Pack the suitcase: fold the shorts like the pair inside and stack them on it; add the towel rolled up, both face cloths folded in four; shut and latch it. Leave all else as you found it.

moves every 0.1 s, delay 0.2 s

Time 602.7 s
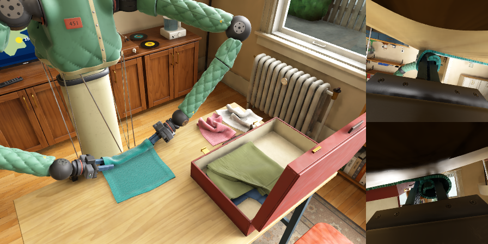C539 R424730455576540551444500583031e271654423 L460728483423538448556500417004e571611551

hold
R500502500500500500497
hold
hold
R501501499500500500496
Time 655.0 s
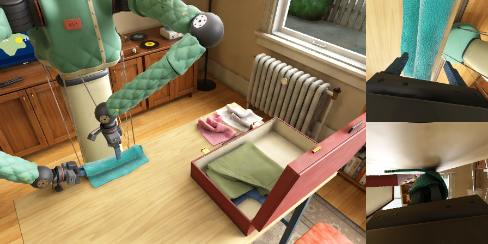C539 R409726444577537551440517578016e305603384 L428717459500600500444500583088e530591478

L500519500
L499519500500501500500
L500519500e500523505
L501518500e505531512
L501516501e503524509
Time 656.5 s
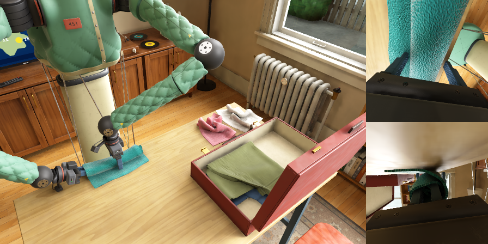C539 R410726444577537551440517578016e305603384 L428732460500600500445500583075e532611484

hold
hold
L501501500500500500490
L502501500500500500490
L501502500500500500490
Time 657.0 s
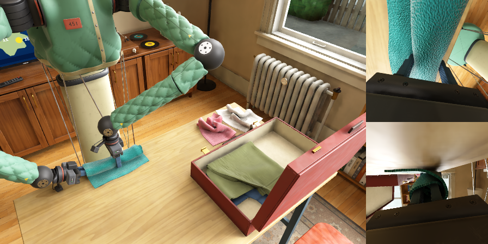C539 R409726444577537551440517578016e305603384 L428732460500600500445500583054e532611484

L501502500
hold
L501501499500500500490
L501501499500500500490
hold
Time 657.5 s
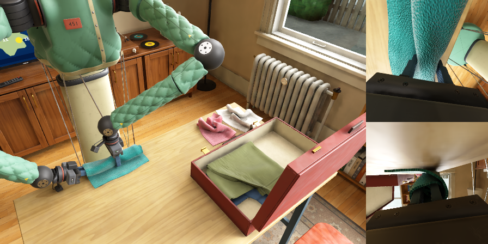C539 R410726444577537551440517578016e305603384 L428732460500600500445500583034e532611484

L502502500
L502502500500500500493
hold
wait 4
R501502500500500500496 L501502500500500501494
hold
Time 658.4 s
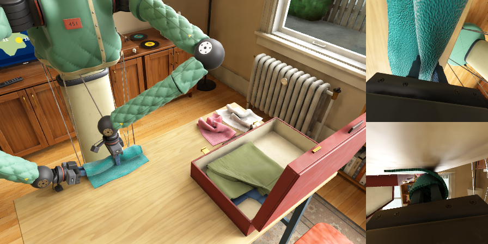C539 R410726444577537551440517578016e305603384 L428732460500600499445501583028e532611484

R501501499500501500495
R501501499
hold
hold
hold
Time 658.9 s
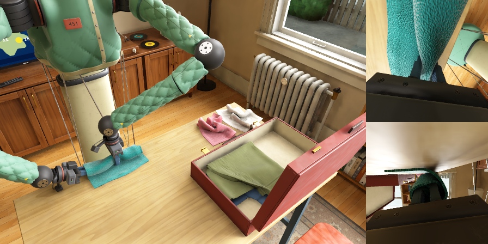C539 R410726444578537550441517579013e304604384 L428732460499600499445500583023e533612484

hold
R501501500498498499500
R500501499495497498500
R501501499493496496500
R501502499491495494500
R501502499489495493500
R501501499489495493493
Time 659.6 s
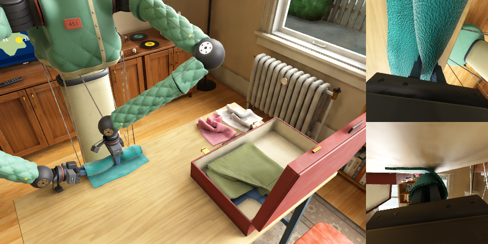C539 R410726444577538551438526574013e303604385 L428732460499600499445500583023e533612484

R501501499489494493493
R501501499490495493493
R501501499489495493503
R501502499489495493500
R501502499490495493497
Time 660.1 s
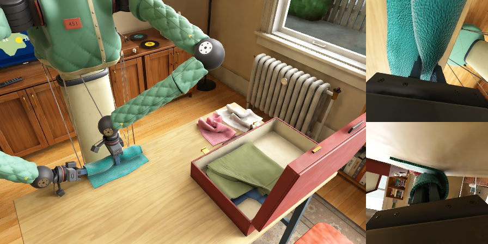C539 R410726443577538551436549560014e299606386 L428732460499600499445500583023e533612484

R501501499490494493500
R501501500489494493500
R501502499489495493493
R500502499490495493493
R500501499490495493500
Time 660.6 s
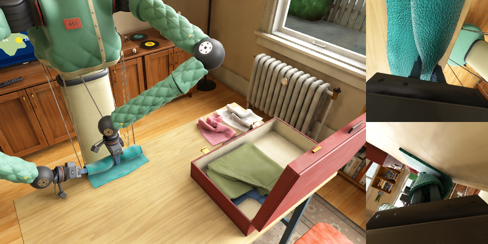C539 R410726443577538551439568541011e296608388 L428732460499600499445500583023e533612484

R501501499489495494500e482504508
R500501499489495494500
R500501499489495493500e481505509
R500501499489495493500
R500502498489494493500
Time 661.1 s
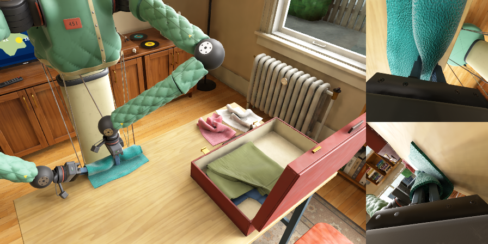C539 R410726443577538551446581521011e291611391 L428732460499600499445500583023e532612484

R501501498490494493500
R501502499490495493500
R500502499489495493500
R500501498489495493500
R500501498489495493500
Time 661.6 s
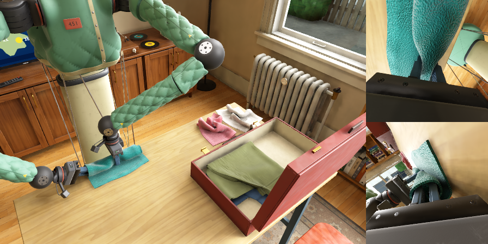C539 R410726443577538551456590498011e288614393 L428732460499600499445500583023e532612484

R500501498489495493500
R500501498490495494500 L502501500
R500501498490494494500
R500501498489494493500
R499501499490495493500
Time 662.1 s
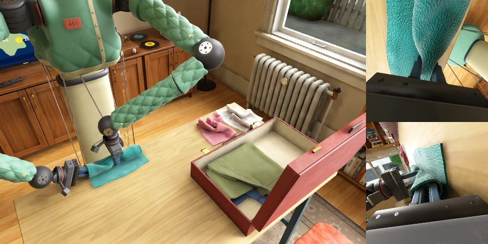C539 R410726442577539551470592476011e285615394 L428732460499600499445500583023e533611484

R499501498491496494500
R498500495494497496500
R496500494
R494499491498499500500
R493498488 L502502500
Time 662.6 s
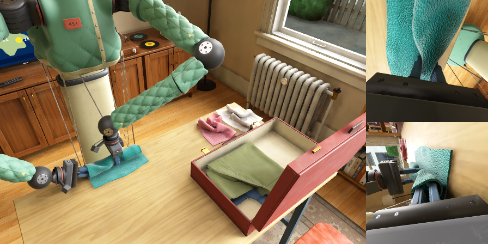C539 R409726441577538551482590460011e282616396 L428732460499600499445500583023e533611484

R493498488499500499500
R494498489499500499500
R494498490498499499500
R493498491497499499500
R493498491498500499500
